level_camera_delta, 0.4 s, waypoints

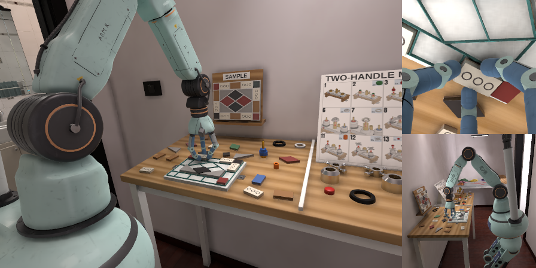R -23 318 745, 0 100 0, -88 0 47, 26, tips 0 -18 146, 19 11 146, -20 11 146. Base. Camera 348, -3 30 95, 99 11 0

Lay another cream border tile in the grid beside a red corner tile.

R500501500500500500509t500496500i504502500m496502500
